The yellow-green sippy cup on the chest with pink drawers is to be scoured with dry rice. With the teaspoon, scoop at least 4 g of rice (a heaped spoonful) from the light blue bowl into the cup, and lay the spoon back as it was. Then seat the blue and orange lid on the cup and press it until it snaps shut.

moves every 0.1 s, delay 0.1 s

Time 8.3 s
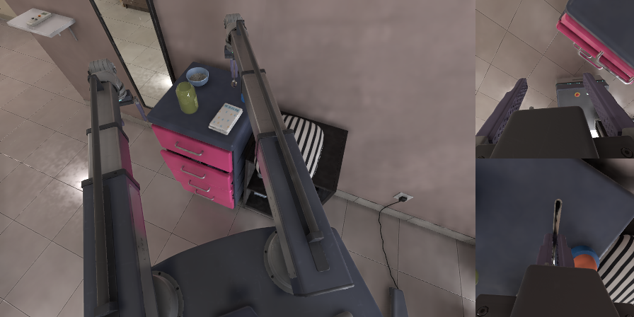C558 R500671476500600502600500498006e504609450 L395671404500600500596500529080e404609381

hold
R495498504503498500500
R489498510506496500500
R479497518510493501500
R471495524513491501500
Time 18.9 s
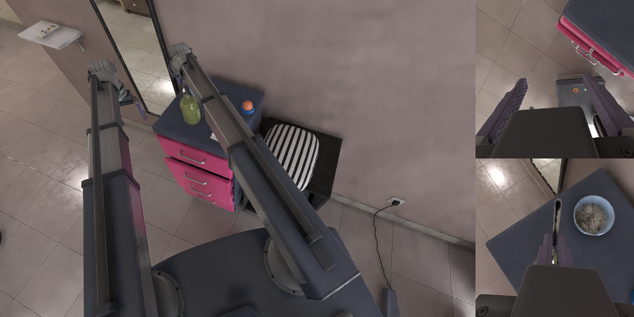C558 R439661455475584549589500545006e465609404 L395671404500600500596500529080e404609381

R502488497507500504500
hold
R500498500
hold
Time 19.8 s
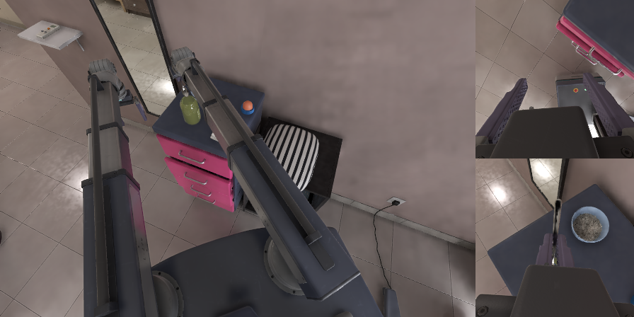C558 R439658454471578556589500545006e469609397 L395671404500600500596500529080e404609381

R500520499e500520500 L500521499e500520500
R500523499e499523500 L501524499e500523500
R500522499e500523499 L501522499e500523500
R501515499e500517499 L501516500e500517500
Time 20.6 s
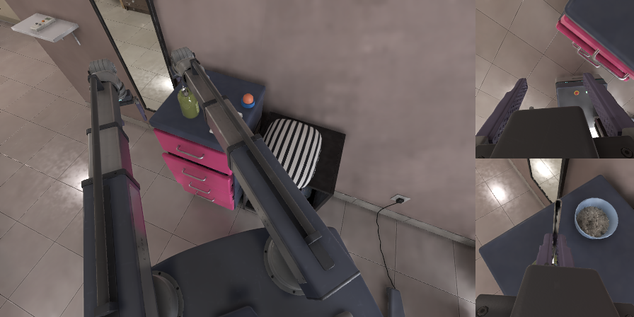C558 R439658454471578556589500545006e469609397 L395672404500600500596500529080e404609381

L500499499
hold
R500495499503500501500
R501489499506500503500
R501483498510500505500
R502478498512500506500
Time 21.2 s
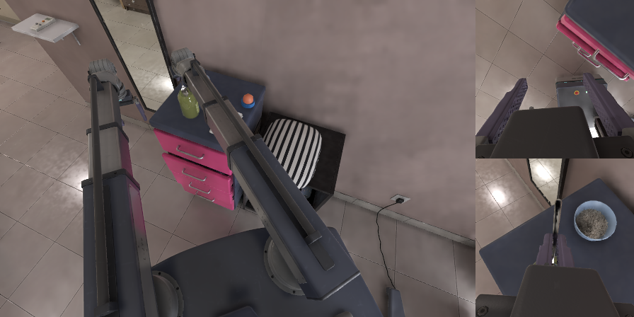C558 R439656454470575559589500545006e470609395 L395672404500600500596500529080e404609381

R501474497514500507500
R502472497514500508500
R502471496514500508500
R504469494515500508500
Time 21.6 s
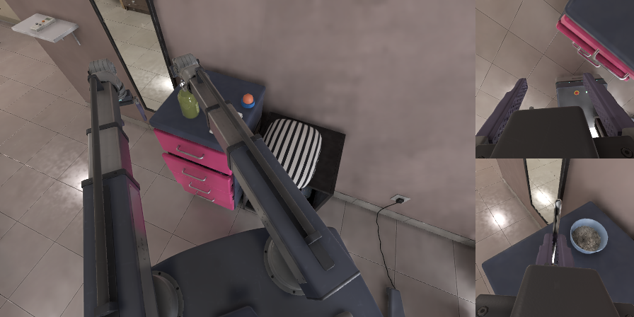C558 R440647453464561571589500545006e474609387 L395671404500600500596500529080e404609381

R504467492515500507500
R505465490516500508500
R505467491514500508500
R505470491513500507500
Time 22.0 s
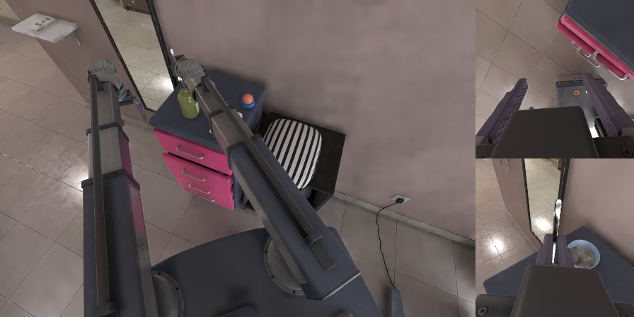C558 R441634451459541581589500545006e479609378 L395671404500600500596500529080e404609381

R503479494509500504500
R501490497
hold
hold
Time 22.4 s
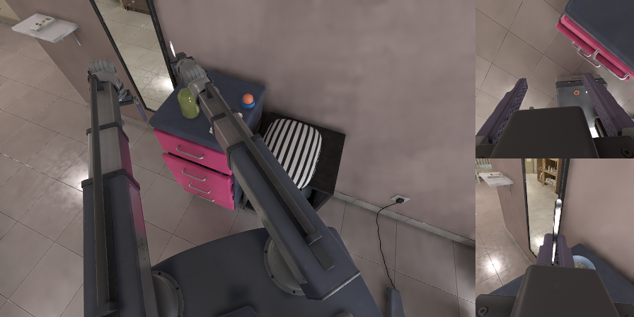C558 R442626448457528586589500545006e481609373 L395671404500600500596500529080e404609381

hold
hold
hold
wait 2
R500503508498499499500
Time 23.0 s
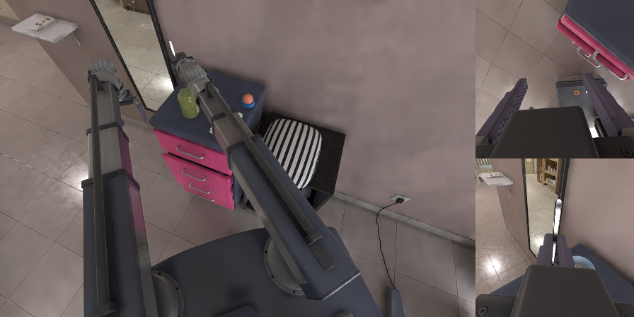C558 R442626449457528586589500545006e481609373 L395671404500600500596500529080e404609381

R499509518496499498500
R498516531493498496500
R498523541490497495500
R499527549488496493500
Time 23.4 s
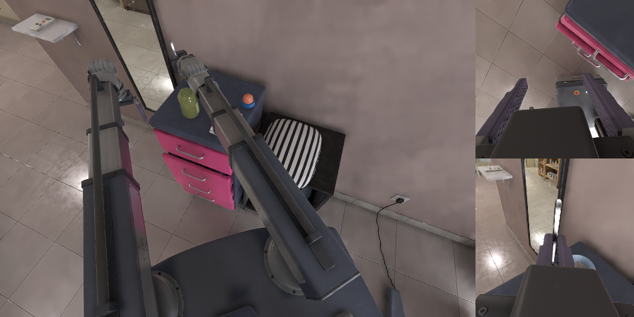C558 R442630455456534583589500547006e480609381 L395671404500600500596500529080e404609381

R499529552487495492500
R501529552487495492500
R502528551486495492500
R504527549487496492500
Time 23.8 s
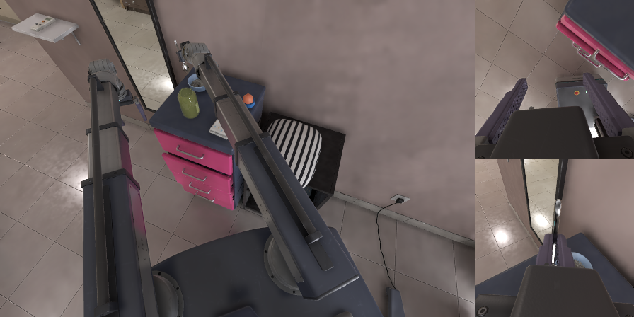C558 R441641476456552573585500552006e479609407 L395672404500600500596500529080e404609381

R505525548487496491500
R506523545488496492500
R506520540489496492500
R506514530492497494500
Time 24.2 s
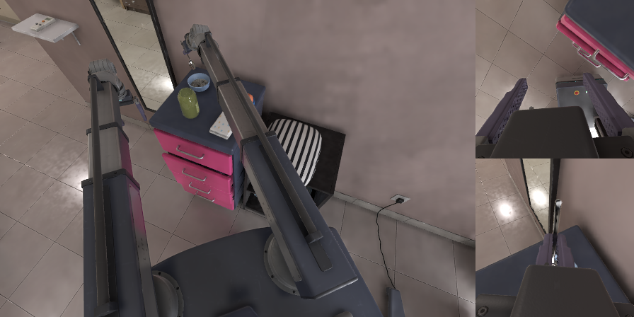C558 R443652496458569559582500558006e478609435 L395672404500600500596500529080e404609381

R505508519495498496500
R503503508498499498500
hold
hold
